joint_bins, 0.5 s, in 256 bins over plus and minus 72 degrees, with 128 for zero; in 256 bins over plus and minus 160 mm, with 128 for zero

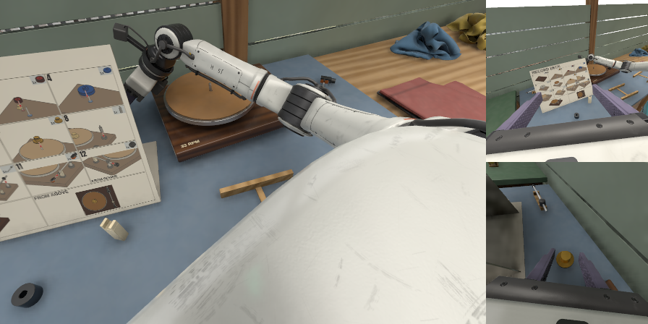R joints 59 31 -41 70 -113 61 -18, 717 -179 56, 58 46 -67, 61 -79 0, 60. L joints 27 56 49 132 -65 98 9, 328 280 348, 65 -67 -35, -71 -70 3, 128. Torso joints 277. Base. Head -45 50. Camera 124 -54 422, 45 -45 -77, -71 -71 0

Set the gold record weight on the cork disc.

126 126 128 124 128 123 124 120 128 128 128 128 128 128 128 255 128 128 128 128 128 128
